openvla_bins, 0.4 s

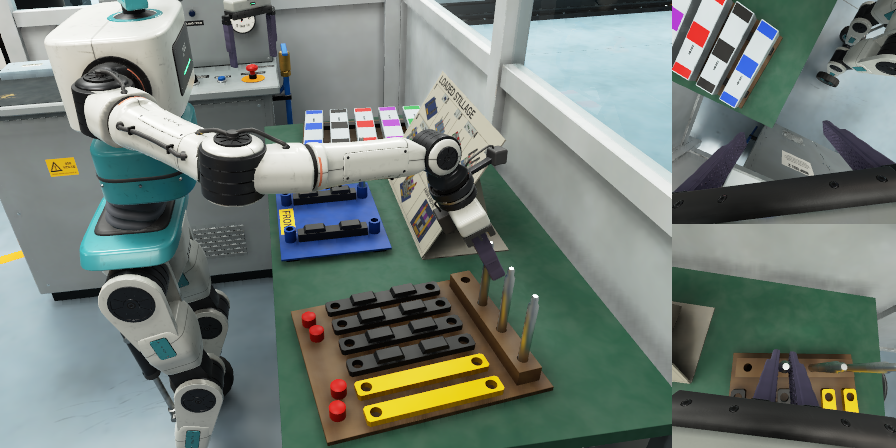R 273 75 964, 49 70 52, 12 53 -84, 15. L -238 -483 1615, 4 84 54, -74 39 -55, 128. Base. Camera 1539, -4 -84 -55

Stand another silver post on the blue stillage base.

126 104 113 128 128 128 0 128 128 128 128 128 128 255 128 128 128
